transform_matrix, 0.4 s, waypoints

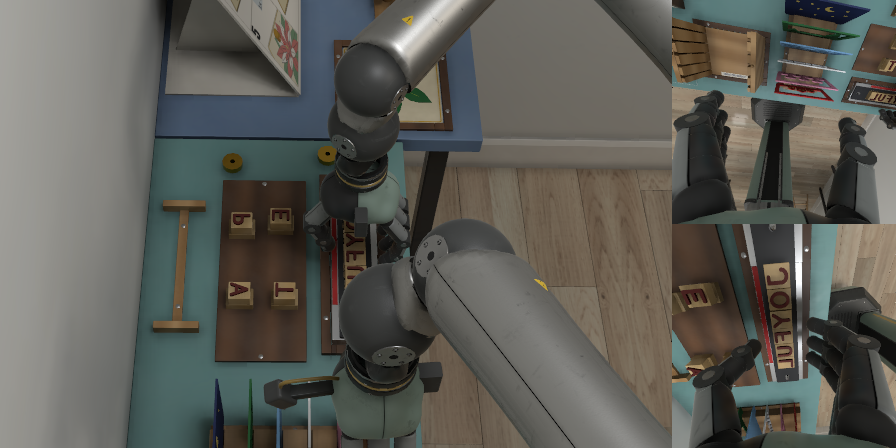R 449 -358 62, -4 0 -100, -100 8 3, 53, tips 0 -36 145, 23 34 147, 0 35 147, -23 34 147. L 485 -28 251, 0 0 -100, 0 -100 0, 126, tips 0 76 145, 23 -74 147, 0 -74 147, -23 -74 147. Base. Camera 597 361 1214, -9 -54 -84, -99 9 5
right matrix: -0.081 -0.996 -0.035 0.449 -0.997 0.081 -0.002 -0.358 0.004 0.035 -0.999 0.062; gripper: 0.053; thumb: 0.000 -0.036 0.145; index: 0.023 0.034 0.147; middle: 0.000 0.035 0.147; ring: -0.023 0.034 0.147
left matrix: 1.000 0.000 -0.003 0.485 0.000 -1.000 0.002 -0.028 -0.003 -0.002 -1.000 0.251; gripper: 0.126; thumb: 0.000 0.076 0.145; index: 0.023 -0.074 0.147; middle: 0.000 -0.074 0.147; ring: -0.023 -0.074 0.147
base: 0.000 0.000 0.000

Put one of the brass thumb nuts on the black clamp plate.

right matrix: -0.081 -0.996 -0.038 0.449 -0.997 0.081 -0.002 -0.358 0.005 0.038 -0.999 0.082
left matrix: 1.000 0.000 -0.004 0.485 0.000 -1.000 0.002 -0.028 -0.004 -0.002 -1.000 0.251
